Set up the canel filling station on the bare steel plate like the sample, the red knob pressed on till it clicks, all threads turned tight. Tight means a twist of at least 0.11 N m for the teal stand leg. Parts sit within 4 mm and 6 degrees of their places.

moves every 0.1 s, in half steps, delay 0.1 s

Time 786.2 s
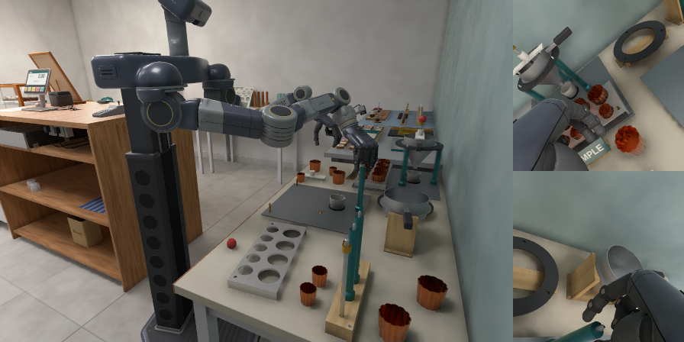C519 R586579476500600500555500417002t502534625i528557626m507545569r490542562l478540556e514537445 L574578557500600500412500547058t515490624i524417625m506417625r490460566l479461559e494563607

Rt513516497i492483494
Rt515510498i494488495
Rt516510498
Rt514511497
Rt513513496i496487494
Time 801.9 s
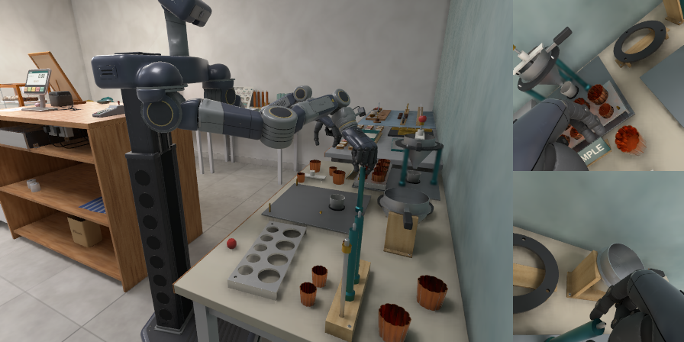C519 R586580476500600499556500417010t510529625i521564626m507545570r490541563l478541557e514537445 L574578557500600500412500547058t515490624i524417625m506417625r490460566l479461559e494563607

Rt502510499i500490498
Rt510515498i494485496
Rt513516497i492483494
Rt514510498i494487495
hold
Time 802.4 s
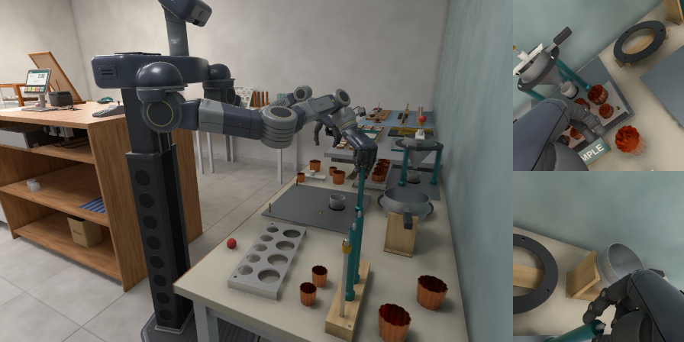C519 R586580476500600499555500417000t505539624i525556626m507545570r490541563l478541557e514537445 L574578557500600500412500547058t515490624i524417625m506417625r490460566l479461559e494563607

Rt514511496i497487494
Rt513513495i496485493
Rt513515495
Rt512516494i496483493
Rt512517494
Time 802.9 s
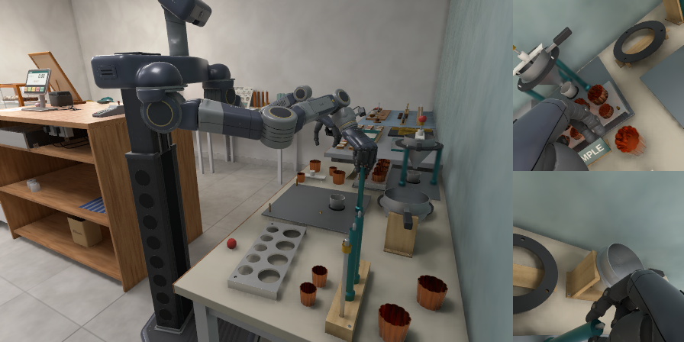C519 R586580476500600499555500417001t509535624i522558626m507545570r490541563l478541557e514537444 L574578557500600500412500547058t515490624i524417625m506417625r490460566l479461559e494563607

Rt511518493
hold
Rt504498500i498502500
Rt504495500i498505500
Rt502495500
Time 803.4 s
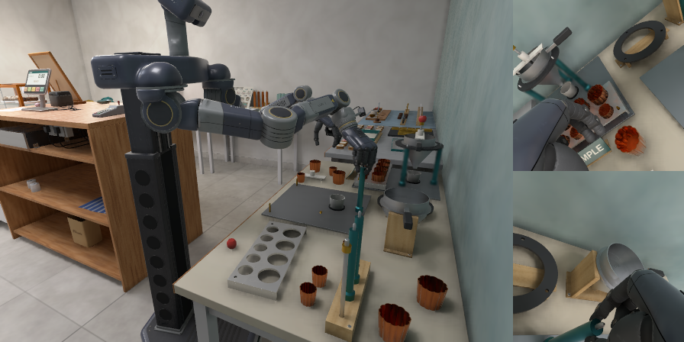C519 R586580476500600499555500417004t513533625i517560626m507545570r490541563l478541557e514537445 L574578557500600500412500547058t515490624i524417625m506417625r490460566l479461559e494563607

Rt497497500i503502500
Rt490501500i508499500
Rt487505500i511496500
Rt489507500i510494500
Rt498509500i503492499
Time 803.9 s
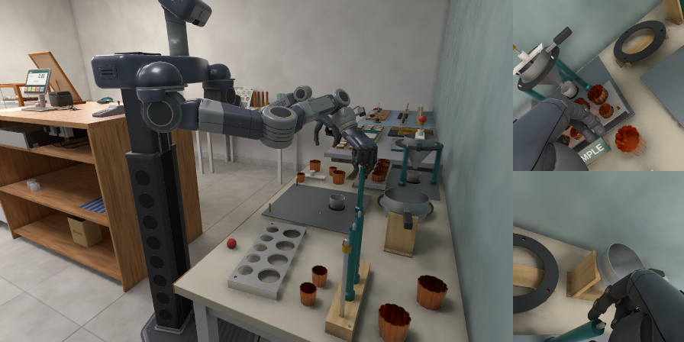C519 R586580476500600499556500417008t507530625i524562626m507545570r490541563l478541557e514537445 L574578557500600500412500547058t515490624i524417625m506417625r490460566l479461559e494563607

Rt507513498i496487496
Rt513516497i492483494
Rt515510498i494487495
hold
Rt514511497i496487495
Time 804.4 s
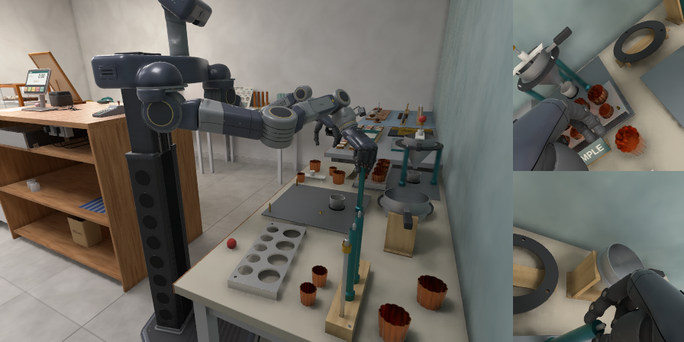C519 R586580476500600499555500417000t505538625i524557626m507545570r490541563l478541557e514537445 L574578557500600500412500547058t515490624i524417625m506417625r490460566l479461559e494563607

Rt513513496i495486494
Rt513514494i496484493
Rt513516494i497483493
Rt512517493
Rt511518493
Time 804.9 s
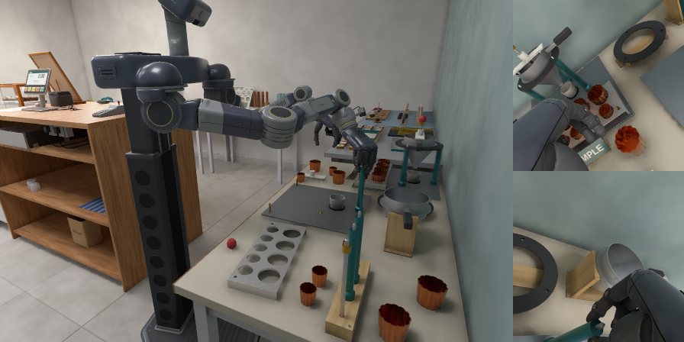C519 R586580476500600499555500417002t510535625i521558626m507545570r490541563l478541557e514537444 L574578557500600500412500547058t515490624i524417625m506417625r490460566l479461559e494563607

Ri499482493
Rt505499500i496501500
Rt505496500i497504500
Rt504495500i499505500
Rt499497499i501503499
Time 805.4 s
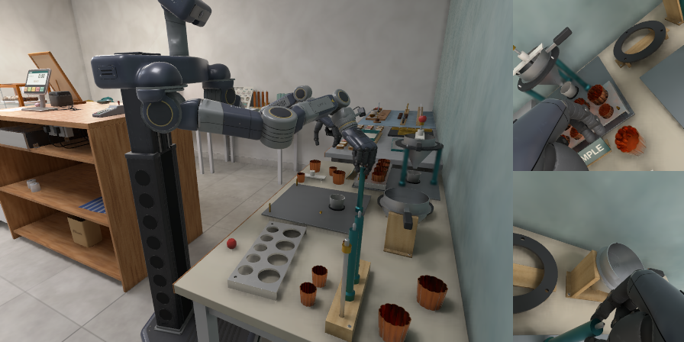C519 R586580476500600499555500417007t514531625i515561626m507545570r490541563l478541557e514537445 L574578557500600500412500547058t515490624i524417625m506417625r490460566l479461559e494563607

Rt492499500i506501500
Rt488503500i511497500
Rt488506500i511494500
Rt494508500i506493499
Rt503511499i498489497
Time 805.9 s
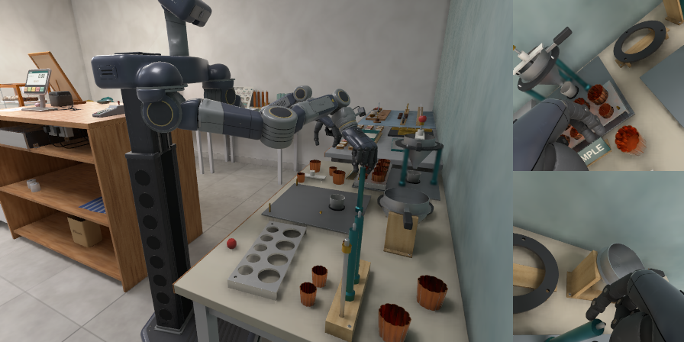C519 R586580476500600499555500417007t504531624i526561626m507545570r490541563l478541557e514537445 L574578557500600500412500547058t515490624i524417625m506417625r490460566l479461559e494563607

Rt512515497i494485495
Rt513516497i493483494
Rt514509499i494487496
Rt514510498i495487495
Rt514511496i495486494
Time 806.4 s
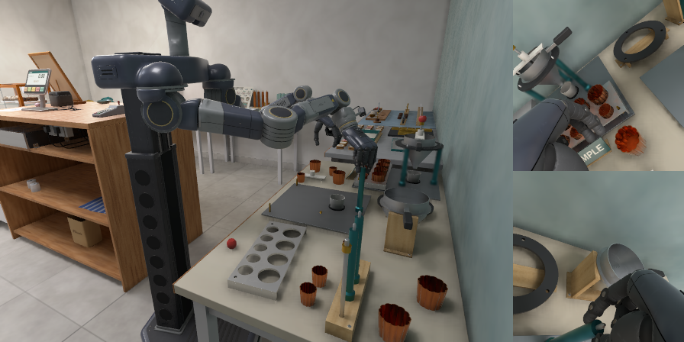C519 R586580476500600499555500417000t506538625i525557626m507545570r490541563l478541557e514537445 L574578557500600500412500547058t515490624i524417625m506417625r490460566l479461559e494563607

Rt513514495i495485493
Rt512515494i495484493
Rt512517494
Rt510518493
Rt509519493
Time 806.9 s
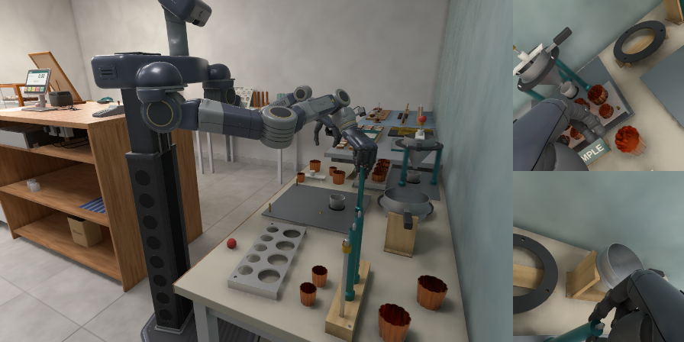C519 R586580476500600499555500417003t512533625i518559626m507545570r490541563l478541557e514537445 L574578557500600500412500547058t515490624i524417625m506417625r490460566l479461559e494563607

hold
Rt502498500i498502500
Rt502495500i498505500
Rt501496499
Rt496498499i504502499
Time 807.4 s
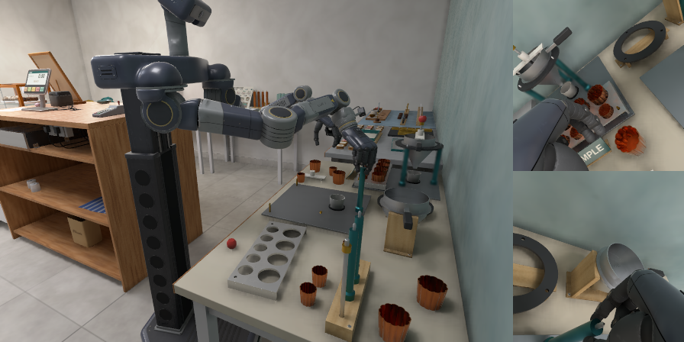C519 R586580476500600499556500417007t515531625i516562626m507545570r490541563l478541557e514537445 L574578557500600500412500547058t515490624i524417625m506417625r490460566l479461559e494563607

Rt489501500i509499500
Rt487505500i512495500
Rt490507500i508494500
Rt499510499i501491498
Rt509514498i495486496
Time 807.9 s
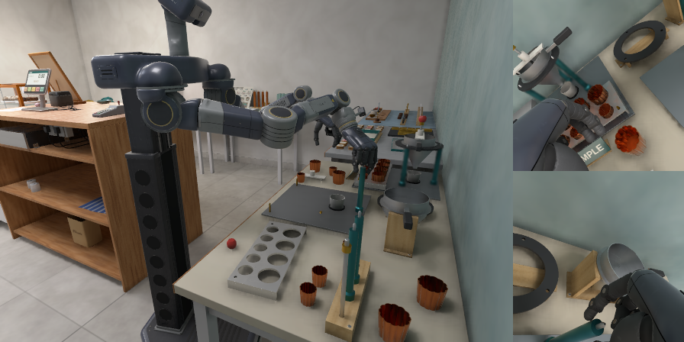C519 R586580476500600499555500417004t503533624i528560626m507545570r490541563l478541557e514537445 L574578557500600500412500547058t515490624i524417625m506417625r490460566l479461559e494563607

Rt514516497i493483494
Rt514509499i494487496
Rt514509498i494487495
Rt514510497
Rt513513496
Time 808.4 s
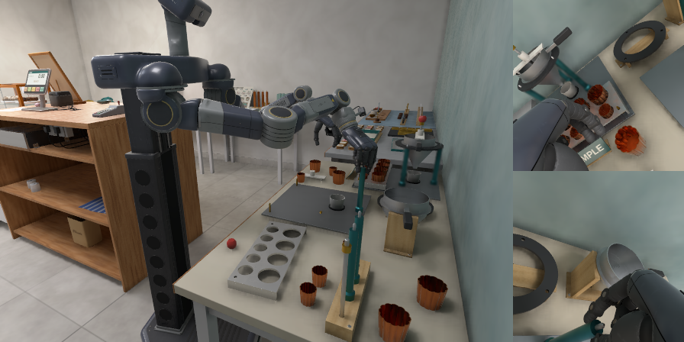C519 R586580476500600499555500417000t507537625i524557626m507545570r490541563l478541557e514537445 L574578557500600500412500547058t515490624i524417625m506417625r490460566l479461559e494563607

Rt512515495i496484493
Rt512516494
Rt512517493i497483492
hold
hold
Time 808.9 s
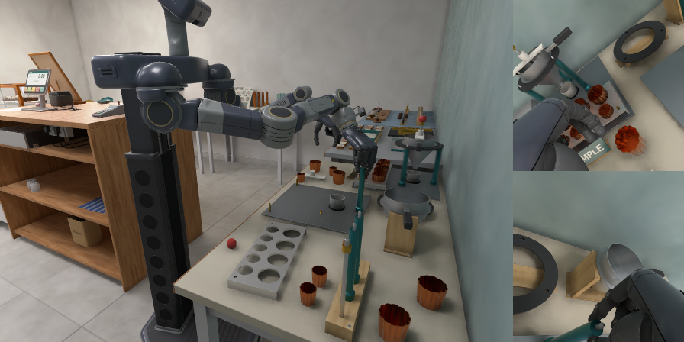C519 R586580476500600499555500417003t511534625i518559626m507545570r490541563l478541557e514537445 L574578557500600500412500547058t515490624i524417625m506417625r490460566l479461559e494563607

Rt504499500i499501500
Rt503495500i499504500
Rt502495500i499505500
Rt498497500i502503500
Rt492500500i508500500
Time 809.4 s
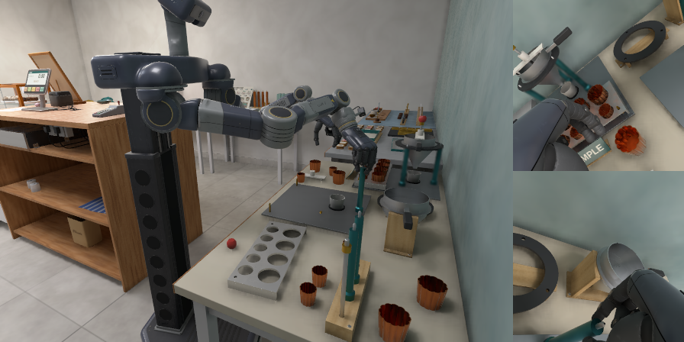C519 R586580476500600499556500417009t516530624i515563626m507545570r490541563l478541557e514537445 L574578557500600500412500547058t515490624i524417625m506417625r490460566l479461559e494563607

Rt488504500i512496500
Rt488506500i511494500
Rt495508499i504492499
Rt505512499i497488497
Rt513516497i493484494
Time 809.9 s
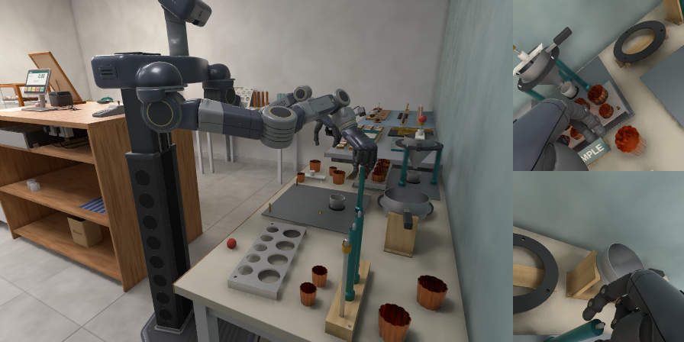C519 R586580476500600499555500417002t502534625i528558626m507545570r490541563l478541557e514537445 L574578557500600500412500547058t515490624i524417625m506417625r490460566l479461559e494563607

Rt515510498i493487495
hold
Rt514510497
Rt513513496
Rt512515495i497485494
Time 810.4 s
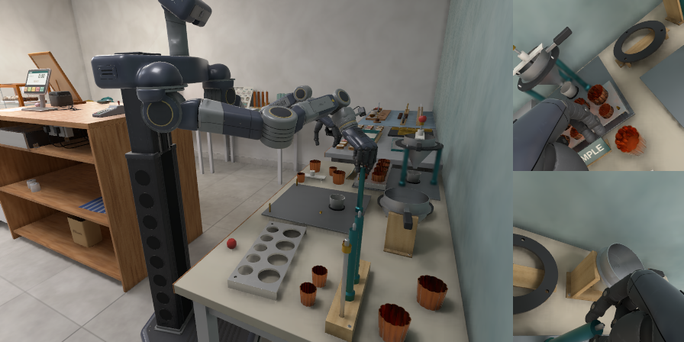C519 R586580476500600499555500417001t508535625i523558626m507545570r490541563l478541557e514537445 L574578557500600500412500547058t515490624i524417625m506417625r490460566l479461559e494563607

Rt511516494i496484493
Rt511517494i497483493
Rt510518493i498482493
Rt509519493
Rt503500500i498500500
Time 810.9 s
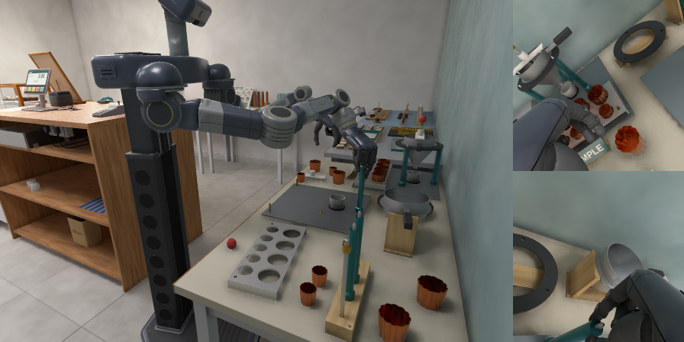C519 R586580476500600499555500417003t513534625i517559626m507545570r490541563l478541557e514537445 L574578557500600500412500547058t515490624i524417625m506417625r490460566l479461559e494563607

Rt502497500i500503500
Rt502495500i500505500
Rt500496499
Rt493499500i505501500
Rt488503500i510497500
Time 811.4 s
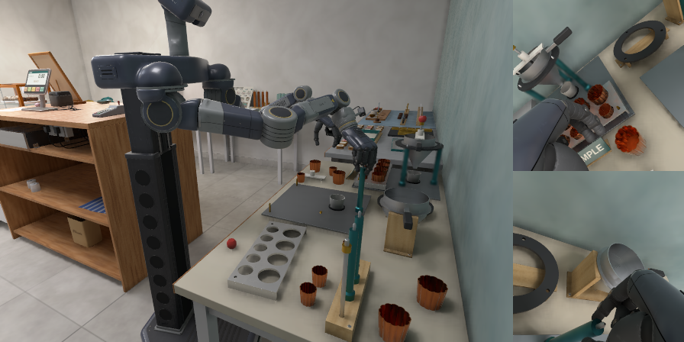C519 R586580476500600499556500417010t516529625i515564626m507545570r490541563l478541557e514537445 L574578557500600500412500547058t515490624i524417625m506417625r490460566l479461559e494563607

Rt487506500i512494500
Rt493507499i508493499
Rt502510499i500490498
Rt510514498i494486496
Rt513516497i492483494
